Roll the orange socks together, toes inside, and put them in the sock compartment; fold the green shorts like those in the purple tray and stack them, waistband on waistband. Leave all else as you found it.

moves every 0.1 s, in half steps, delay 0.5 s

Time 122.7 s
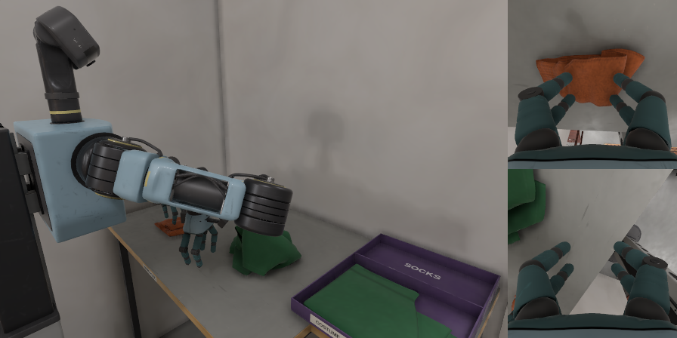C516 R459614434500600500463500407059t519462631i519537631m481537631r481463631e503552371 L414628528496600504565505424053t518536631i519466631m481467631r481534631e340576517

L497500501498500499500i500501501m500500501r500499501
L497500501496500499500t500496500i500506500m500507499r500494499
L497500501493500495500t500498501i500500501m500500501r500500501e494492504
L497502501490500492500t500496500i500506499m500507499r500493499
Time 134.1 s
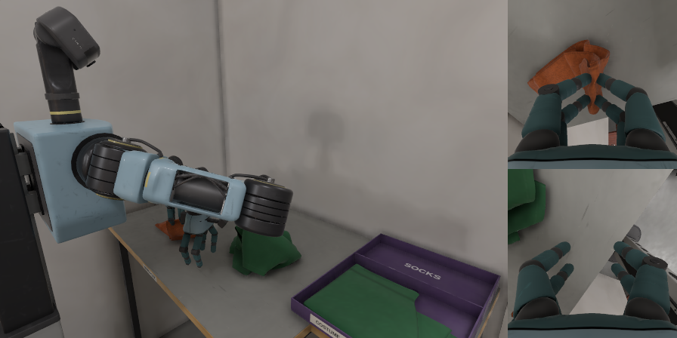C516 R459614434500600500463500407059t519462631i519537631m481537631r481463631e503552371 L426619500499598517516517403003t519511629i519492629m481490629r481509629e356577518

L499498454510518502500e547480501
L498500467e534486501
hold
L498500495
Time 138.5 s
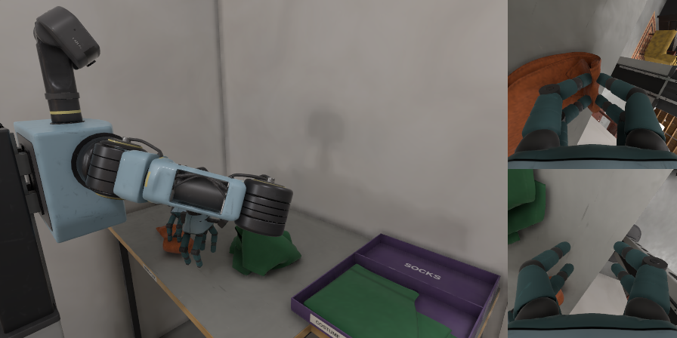C516 R459614434500600501463500407059t519462631i519537631m481537631r481463631e503552371 L428630484483574435481433428003t519512630i519493629m481492629r481511630e361575519

L501516509
L500512506
hold
hold
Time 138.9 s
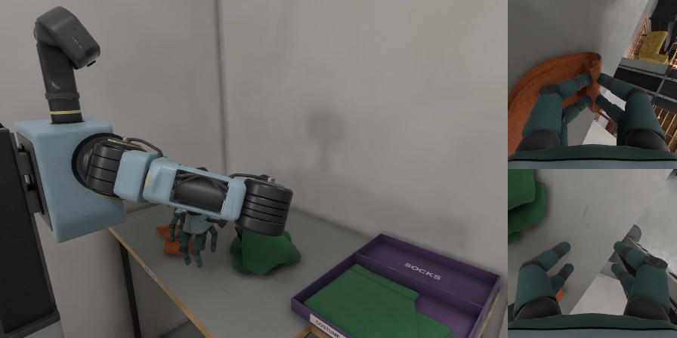C516 R459614434500600501463500407059t519462631i519537631m481537631r481463631e503552371 L429632487483571431483429431003t519512630i519493629m481492629r481511630e363576518

hold
hold
L498498499500498500500
hold
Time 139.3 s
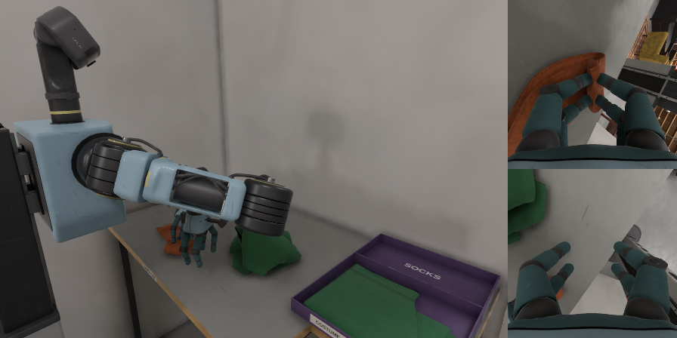C516 R459614434500600500463500407059t519462631i519537631m481537631r481463631e503552371 L429635488483571432483430431003t519512630i519493629m481492629r481511630e364577518

hold
hold
hold
hold
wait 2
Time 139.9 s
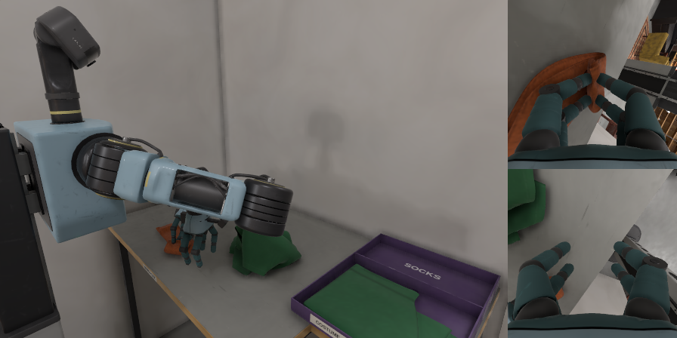C516 R459614434500600500463500407059t519462631i519537631m481537631r481463631e503552371 L429635489484571432483430431003t519512630i519493629m481492629r481511630e364577518

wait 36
L500500500t500485493i500520489m500521489r500477487
L499500502497500501500t500481490i500526484m500526484r500471482
Lt500485493i500521488m500521488r500476486
L499498502496500500500t500487494i500518490m500518490r500479488
L500498504496500500500t500490496i500512494m500512494r500484492
Lt500499500i500499500m500499500r500497498
L500498504497500501500t500506501i500490502m500491502r500506500
L501498503500500500500t500508501i500487502m500488502r500510501
L500498504509500499500t500509501i500487502m500487502r500512501
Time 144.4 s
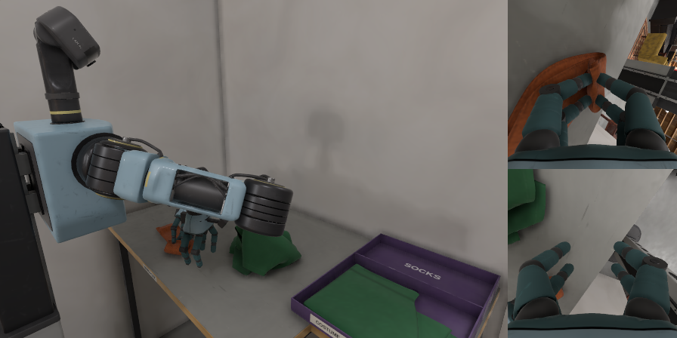C516 R459614434500600500463500407059t519462631i519537631m481537631r481463631e503552371 L429635489484570431484429432002t519512630i519493629m481492628r481511630e364577518

L500498504517500496500t500506501m500491501e491486512
L500496504524500494500t500504500
L500496506525500493500t500505500i500495500m500495500r500504500
L500496504526500493500r500503500
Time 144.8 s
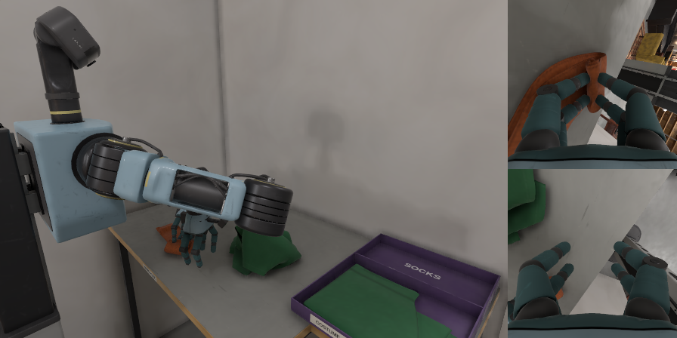C516 R459614434500600500463500407059t519462631i519537631m481537631r481463631e503552371 L429635490483569429484427433011t519515630i519487630m481487630r481513630e365577517

L498496506526500493500t500504500i500495500m500495500r500504500
L499496502526500493500m500497500
L497496501526500493500t500502500i500497500m500497500r500503500
L498496499529500492500
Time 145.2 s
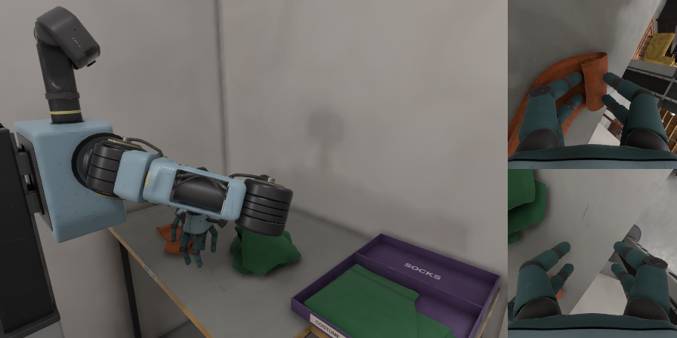C516 R459614434500600500463500407059t519462631i519537631m481537631r481463631e503552371 L430635491485575436483434427029t519523631i519477631m481477631r481523631e364575519

L499496497529500492500t500502500i500498500m500498500r500502500
L500498496532500491500
L498498495532500491500
L498498495532500491500i500499500r500501500
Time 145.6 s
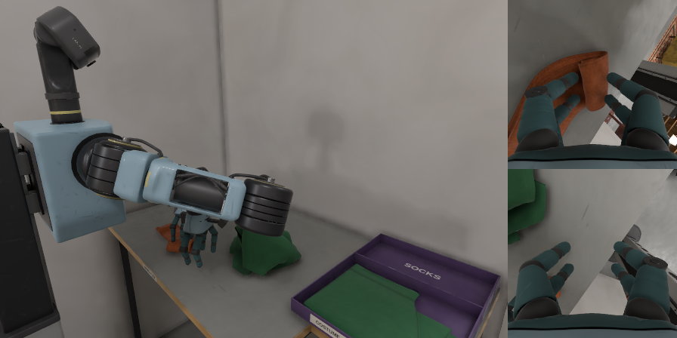C516 R459614434500600500463500407059t519462631i519537631m481537631r481463631e503552371 L430635492487584448481446418038t519528631i519473631m481473631r481527631e362574520

L498500495531500493500
L498500495531500493500
L498502495531500493500
L498502495532500491500
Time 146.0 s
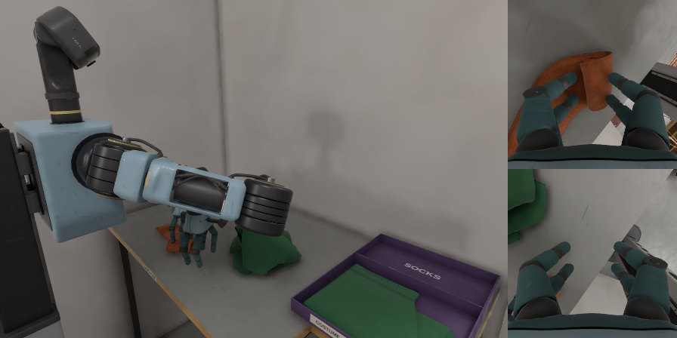C516 R459614434500600500463500407059t519462631i519537631m481537631r481463631e503552371 L430634492491593463479462410042t519529631i519471631m481471631r481529631e360572522

L496504494531500493500
L498502495522500494500
hold
L499500497
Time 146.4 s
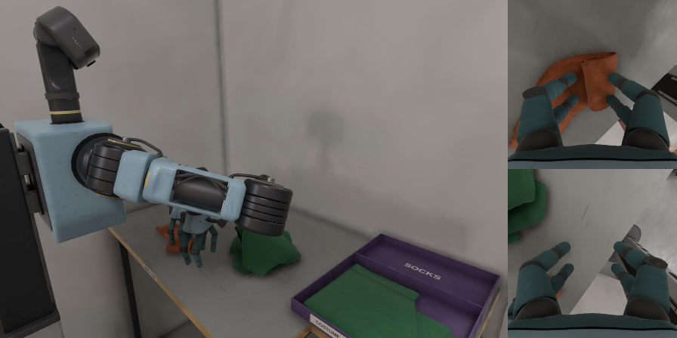C516 R459614434500600500463500407059t519462631i519537631m481537631r481463631e503552371 L430635492495598480477480405043t519530631i519471631m481471631r481529631e359571522

hold
hold
hold
hold
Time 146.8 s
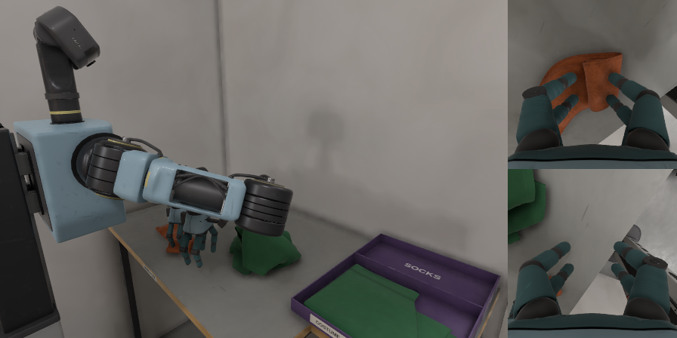C516 R459614434500600500463500407059t519462631i519537631m481537631r481463631e503552371 L430635491499600496477496403043t519530631i519470631m481471631r481530631e360572522

hold
L498488499502500501500t500501500i500499500m500499500r500501500
L498478499t500502500i500498500m500498500r500502500
L499472497503500499500
L497474497504500500500t500504500i500496500m500496500r500504500
L495480491509500499500
L494486487512500496500t500505500i500495500m500495500r500505500
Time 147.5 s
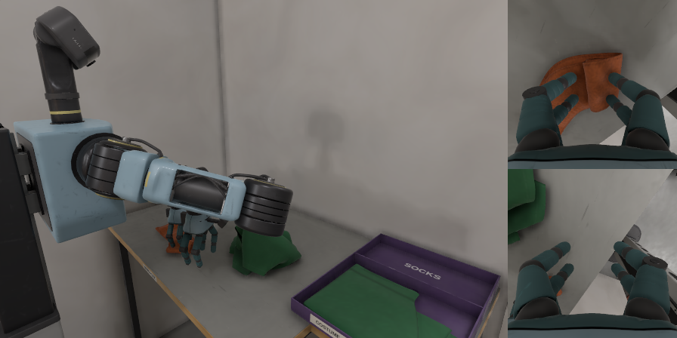C516 R459614434500600501463500407059t519462631i519537631m481537631r481463631e503552371 L430635491499600496477496403043t519530631i519470631m481471631r481530631e360572522

L494492478514500497500
L493496474514500497500t500504500i500495500m500495500r500505500
L492498471514500497500i500497500r500503500e517504496
L491498473512500496500
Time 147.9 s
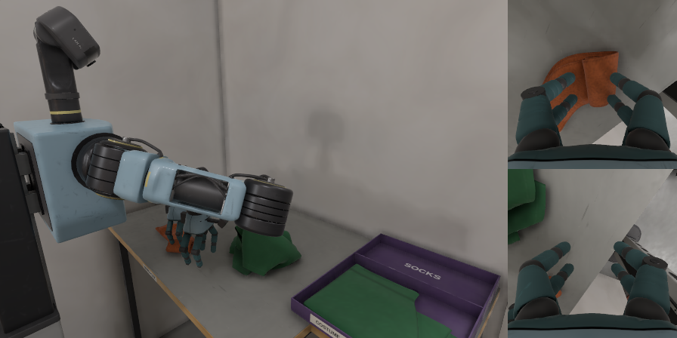C516 R459614434500600500463500407059t519462631i519537631m481537631r481463631e503552371 L430631491500600498477498403048t519533631i519468631m481468631r481532631e360571522

L495498481
hold
hold
hold
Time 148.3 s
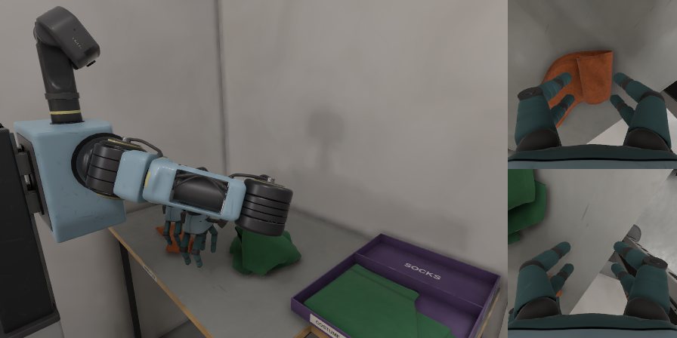C516 R459614434500600500463500407059t519462631i519537631m481537631r481463631e503552371 L429630488501600506477506403058t519537631i519463631m481463631r481537631e361572522

L497500497507498499500t500499500i500501500m500501500r500499500
L499502493514498497500t500495500i500507500m500507500r500493500
L499504491521496496500t500496500i500504500m500504500r500496500
L500506489523496496500t500495500i500507500m500507500r500493500
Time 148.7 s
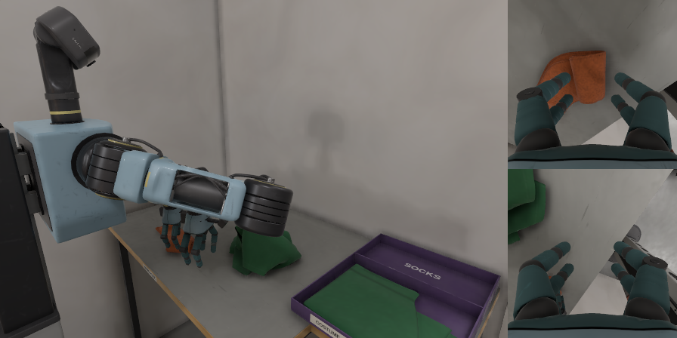C516 R459614434500600501463500407059t519462631i519537631m481537631r481463631e503552371 L428630485502599510477511403059t519538631i519462631m481462631r481538631e363572521

L499508491523496496500i500502500m500503500r500498500
L499508491521496496500t500495499i500508499m500508499r500492499
L499510493521496496500t500497500i500502500m500502500r500498500
L499510493522498494500t500495499i500508499m500507499r500493499
L499512493519498495500t500498500i500501500m500501500r500499500
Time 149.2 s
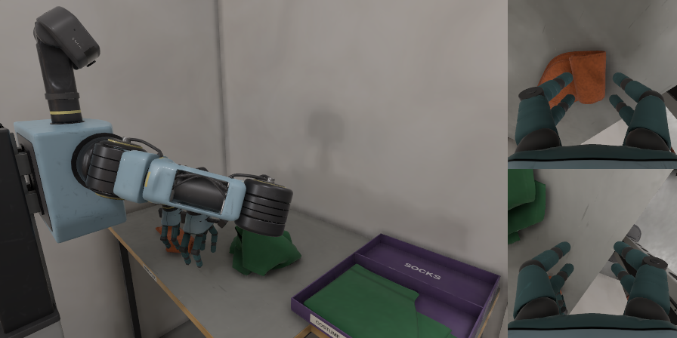C516 R459614434500600500463500407059t519462631i519537631m481537631r481463631e503552371 L428630485503599516478517404052t519535631i519466631m481466631r481534631e365573520

L499512493517498494500t500496500i500507499m500507499r500493499
L498514495514498497500t500498501i500500501m500501501r500499501
L496518494510500497500t500496499i500507499m500506499r500494499
L495518496509500499500t500498501i500500501m500500501r500500501
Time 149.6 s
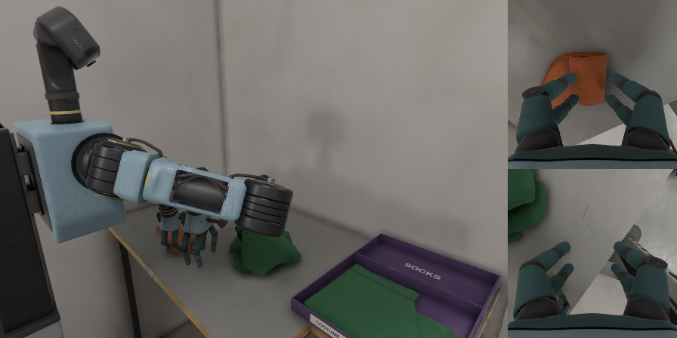C516 R459614434500600500463500407059t519462631i519537631m481537631r481463631e503552371 L429632484505596529481529406042t519530631i519471631m481471631r481529631e369575518

L497518497507500499500t500496499i500507499m500506499r500494499
L499512497t500498501i500500501m500501501r500499501
L498508499503500499500t500496499i500506499m500506499r500494499
L497504501t500497501i500501501m500501501r500499501
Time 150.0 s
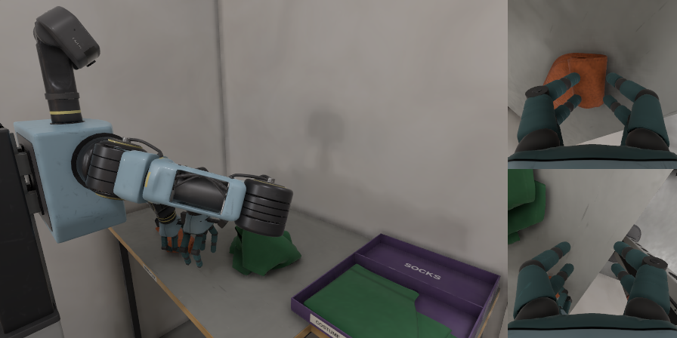C516 R459614434500600501463500407059t519462631i519537631m481537631r481463631e503552371 L429634483507592539483539410034t519526631i519476631m481476630r481524630e371577516

L499502504t500495499i500508498m500507498r500493498
Lt500490497i500516494m500515495r500485495
L500500506t500485494i500523490m500523491r500477491
Li500519492
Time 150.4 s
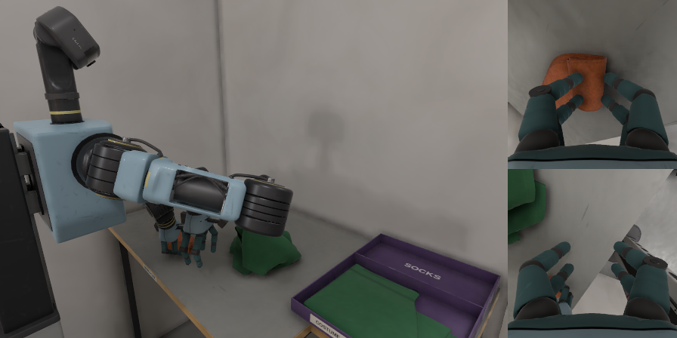C516 R459614434500600501463500407059t519462631i519537631m481537631r481463631e503552371 L429637483507590543483543411027t519523631i519480631m481479630r481521630e372579514

L500500504t500490497i500515494m500517493r500484493
L499498504503500499500
L500498504i500515493
L499496504505500498500t500490496i500516492m500518492r500483492
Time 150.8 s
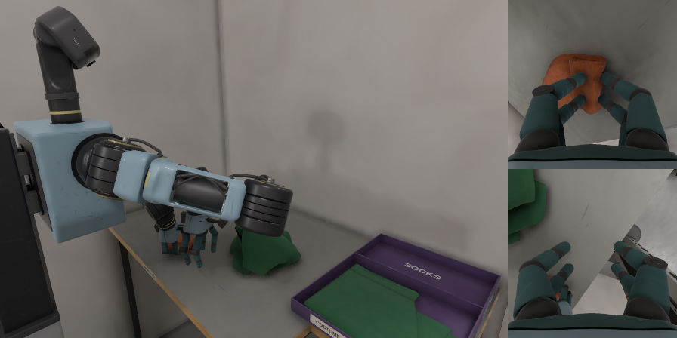C516 R459614434500600501463500407059t519462631i519537631m481537631r481463631e503552371 L429637483508590543483544412014t519516630i519486629m481485629r481514629e372579514

L499496504507500499500
L499496504512500498500e513496499
L499496502514500497500r500482492
L499496502i500517492
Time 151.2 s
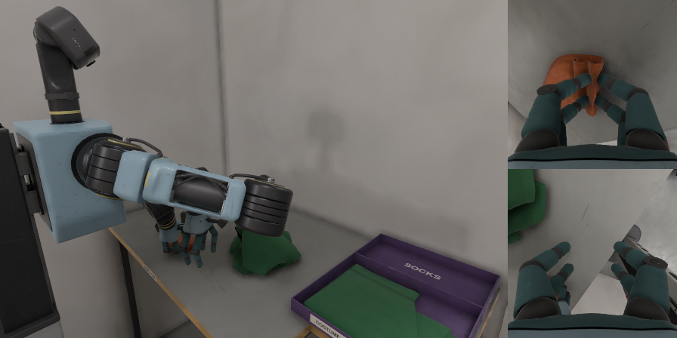C516 R459614434500600501463500407059t519462631i519537631m481537631r481463631e503552371 L429637484508590543483544412005t519512629i519491628m481489629r481511629e372579514

Lt500490496
hold
Lt500489496
hold
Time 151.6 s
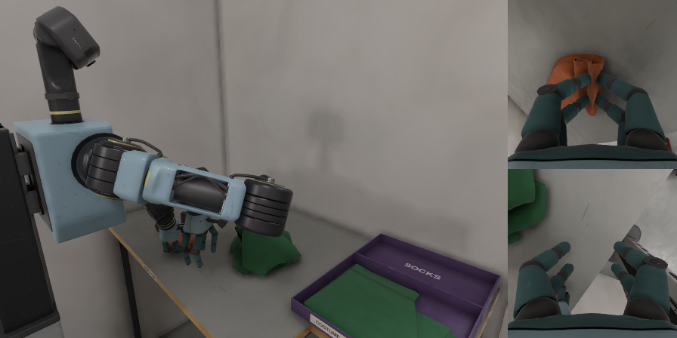C516 R459614434500600501463500407059t519462631i519537631m481537631r481463631e503552371 L429637485508588547484547413005t519512629i519491629m481489629r481511629e373578514

hold
Lm500519491
Li500518491r500482491
hold
hold
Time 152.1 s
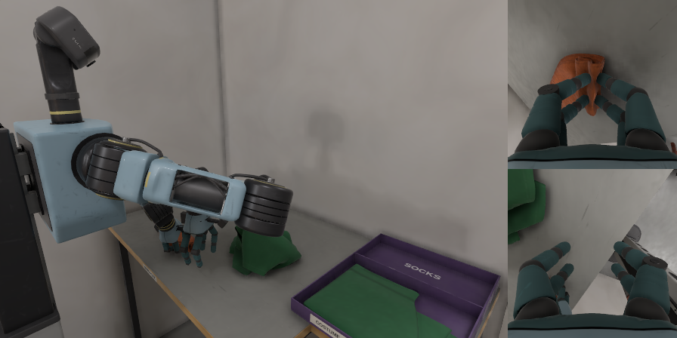C516 R459614434500600501463500407059t519462631i519537631m481537631r481463631e503552371 L429636485509586551484551416004t519512629i519491629m481489630r481510629e374578514

L497496501493498501500
L496492505487494501500
L497490507482492501500
L496488511480490503500
L496488511478490502500
L496488511478490502500
L496488509476490501500
L496488511475490503500r500481491
L495490513475490503500t500488495
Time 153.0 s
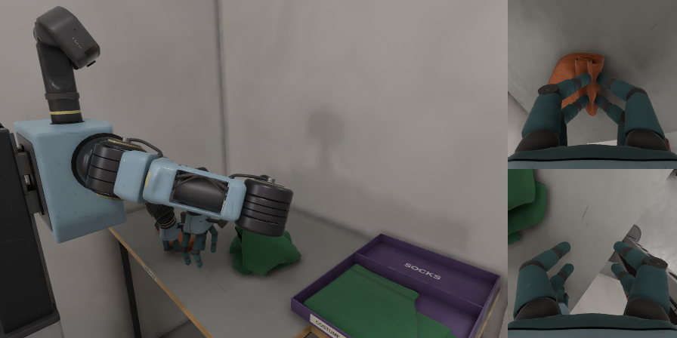C516 R459614434500600501463500407059t519462631i519537631m481537631r481463631e503552371 L429635485507589546486546412004t519512629i519491629m481489630r481510629e372578515

L497490514473488502500
L496492516474488500500
L496492516474484500500
L496494516475482499500
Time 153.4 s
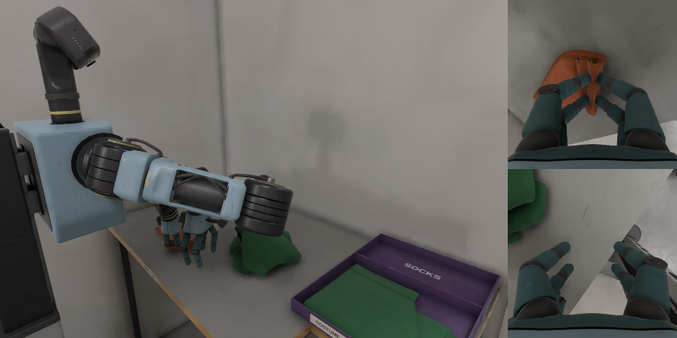C516 R459614434500600501463500407059t519462631i519537631m481537631r481463631e503552371 L428634487504594534491535407004t519512630i519491629m481489630r481511629e368576517

L495494517474480496500
L495494517472480495500
L496494522472480495500
L496494522472480495500
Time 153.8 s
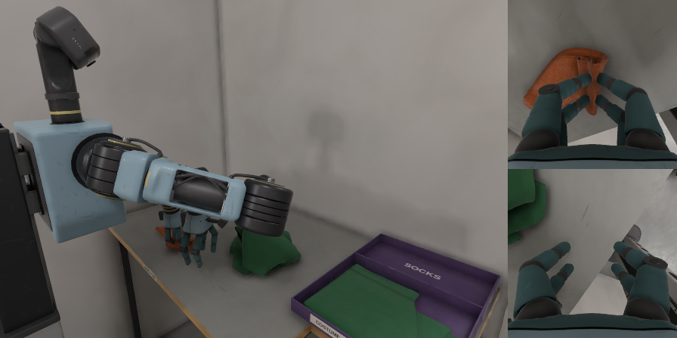C516 R459614434500600501463500407059t519462631i519537631m481537631r481463631e503552371 L428632489501598520496520402004t519512630i519492629m481490629r481511630e363574520

L496494522472478495500
L495494524472478495500
L495496524470476494500r500480490e462482509
L495498524470476494500
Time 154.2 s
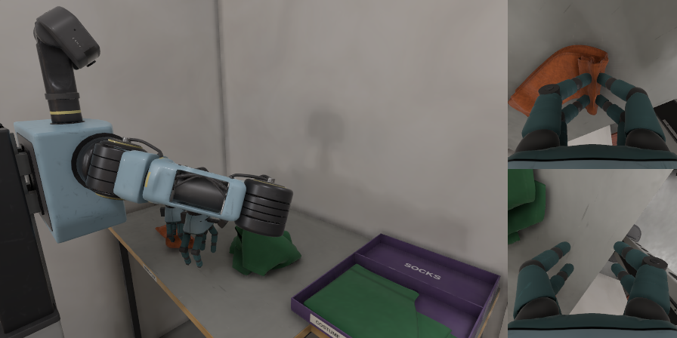C516 R459614434500600501463500407059t519462631i519537631m481537631r481463631e503552371 L427631491501600505507505400004t519512630i519492629m481490629r481511630e357573521

L495498524470476494500
L495498524471478493500
L495498524471478493500
L496500522472478489500
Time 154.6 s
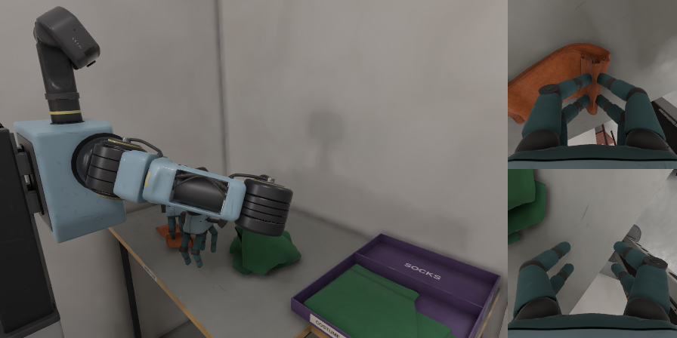C516 R459614434500600501463500407059t519462631i519537631m481537631r481463631e503552371 L427630495504599490519489402004t519512630i519492629m481490629r481511630e351571522

L494500519472478489500
L494502519475476488500
L494502519475478486500
L494504519475478486500
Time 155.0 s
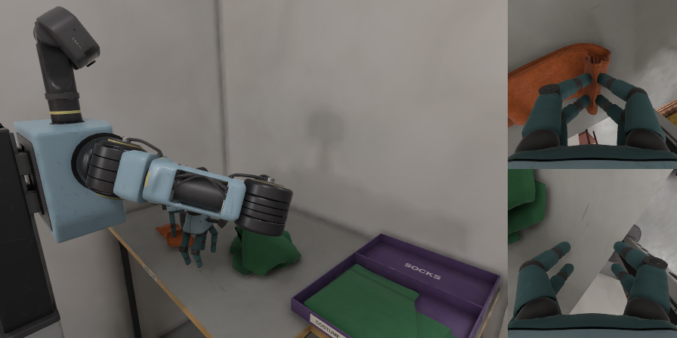C516 R459614434500600501463500407059t519462631i519537631m481537631r481463631e503552371 L426630498510596474531472409004t519512630i519492629m481490629r481511630e345569523

L493504519475478486500
L493504517477480487500
L491504518481482488500
L489504517483486489500
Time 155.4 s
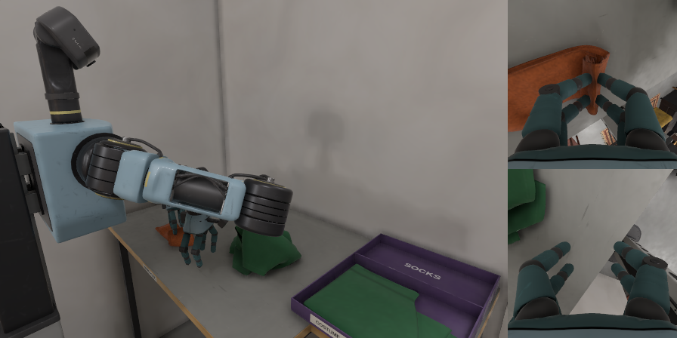C516 R459614434500600500463500407059t519462631i519537631m481537631r481463631e503552371 L426630502520590461539456419004t519512630i519492629m481491629r481511630e339568522

L486504518487488490500
L486506520488488491500
L484506519488488491500
L484506517490490494500
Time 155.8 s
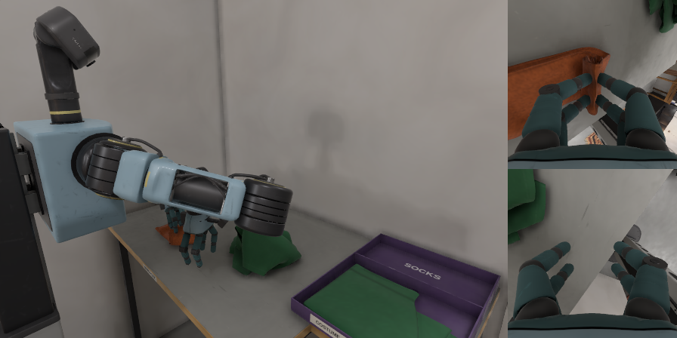C516 R459614434500600500463500407059t519462631i519537631m481537631r481463631e503552371 L425631505532582452544442431004t519512630i519493629m481491629r481511630e334567521

L484506517491492494500
L488508514
L488508514499496497500
L487508512500496500500
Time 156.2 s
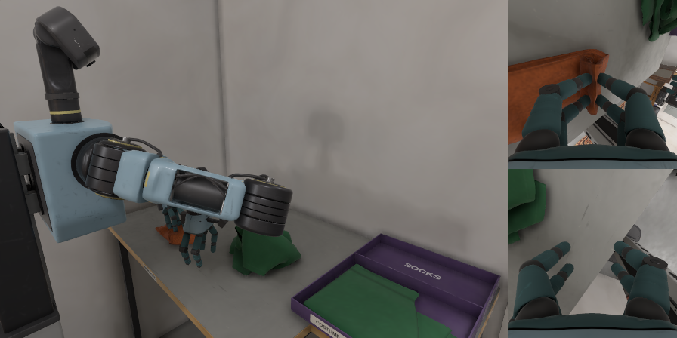C516 R459614434500600500463500407059t519462631i519537631m481537631r481463631e503552371 L424631508540575448546434440003t519512630i519493629m481491629r481511630e330566520

L487508510
L491506507
hold
L497500501
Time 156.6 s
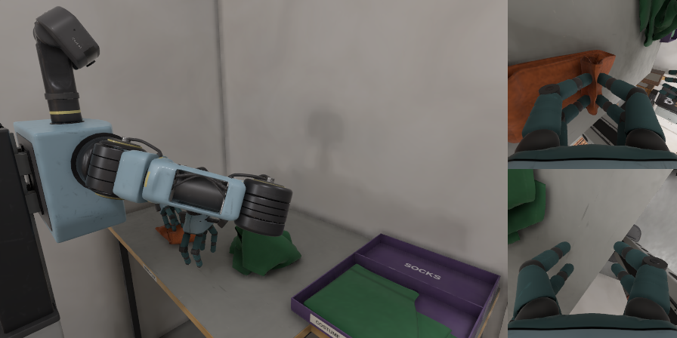C516 R459614434500600500463500407059t519462631i519537631m481537631r481463631e503552371 L421633511546571446546430446003t519512630i519493629m481491629r481511630e328566519

hold
hold
hold
hold
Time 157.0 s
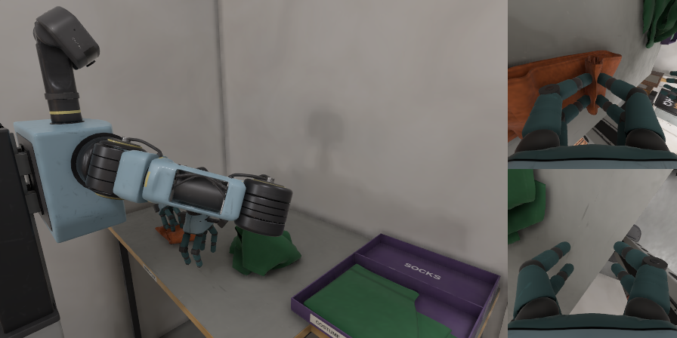C516 R459614434500600500463500407059t519462631i519537631m481537631r481463631e503552371 L419634513546571447547430447003t519512630i519493629m481491629r481511630e327566519

L498500499498500499500
Lt500483491i500523486m500524486r500473484
L498500499497500497500t500485493i500520489m500520489r500476487
L497500501t500487494i500518491m500518491r500478489
L497500501497500497500t500490496i500512494m500513494r500484492
L496500500t500499499i500499500m500500499r500497498
L496500500497500497500t500505501i500490503m500492502r500506501
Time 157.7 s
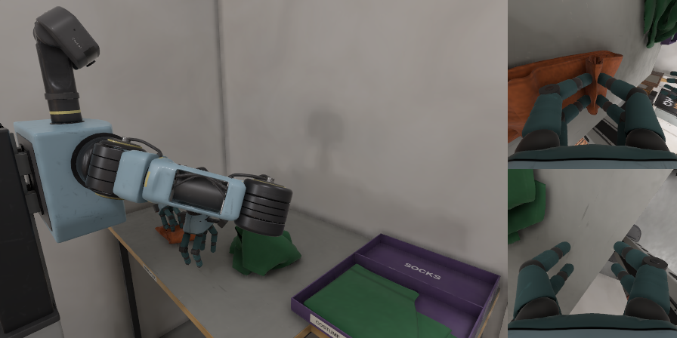C516 R459614434500600500463500407059t519462631i519537631m481537631r481463631e503552371 L419634513546571447547429447003t519512630i519493628m481491629r481511630e327566519

L496500500t500508501i500487503m500488502r500509501
L495500502502498501500t500509501i500486502m500488502r500510501
L495498502507498505500t500507501
L495498502511500511500i500495500r500505500
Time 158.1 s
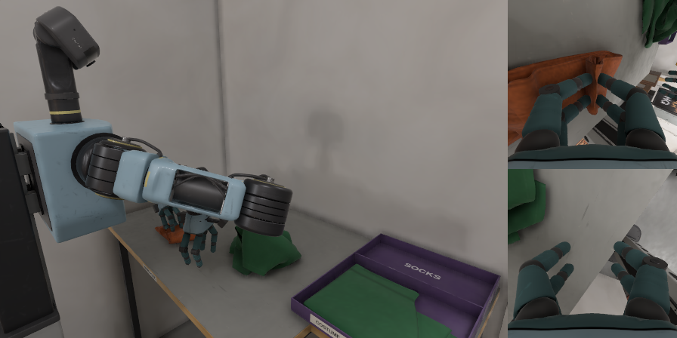C516 R459614434500600500463500407059t519462631i519537631m481537631r481463631e503552371 L419634514548569446546428448004t518513630i519493628m481491629r481512630e327566519

L495496502513500512500t500504500i500496500m500496500r500505500
L497496503516500515500
L496496505516500513500t500505500i500495500m500495500r500505500
L495496502516500515500
